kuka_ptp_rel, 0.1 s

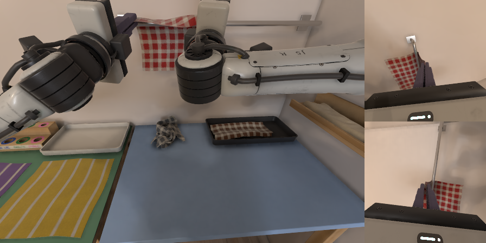R joints 114 18 -98 103 8 -97 8, 624 -82 429, 94 -23 26, 27 2 -96, 9. L joints 80 38 -58 120 -1 -68 -26, 610 122 428, 95 -14 27, -28 -2 96, 2. Torso joints 196. Base. Head 0 32. Camera 159 0 427, 85 0 -53, 0 -100 0

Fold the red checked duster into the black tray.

R: PTP_REL {A1 1.03, A2 0.22, A3 1.68, A4 -0.38, A5 2.36, A6 0.40, A7 -1.92}
R: GRIP(5.0)
L: PTP_REL {A1 2.21, A2 -0.71, A3 0.85, A4 -0.67, A5 3.68, A6 -1.62, A7 -1.64}
L: GRIP(0.0)
